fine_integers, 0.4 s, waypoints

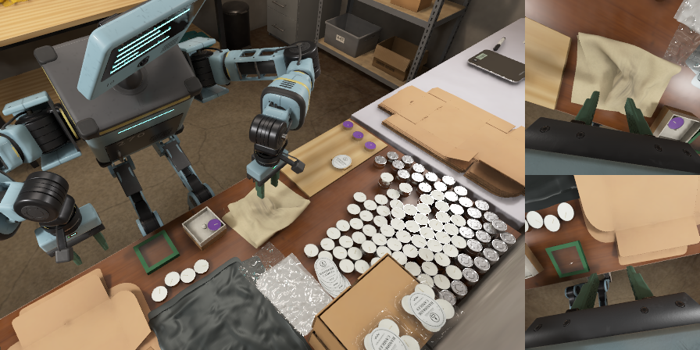R 464 -275 121, 0 0 -100, 1 -100 0, 50. L 534 180 78, 0 -1 -100, 19 -98 1, 46. Base. Camera 988 -159 789, -53 38 -76, 60 80 -2
46427,-27462,12119,31367,135,-51,5018,53442,17985,7775,31173,3004,-90,4617,0,0,0

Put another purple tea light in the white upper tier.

46446,-27445,12109,31360,133,-46,5018,54484,33150,7844,31177,3378,-141,4617,0,-2,0
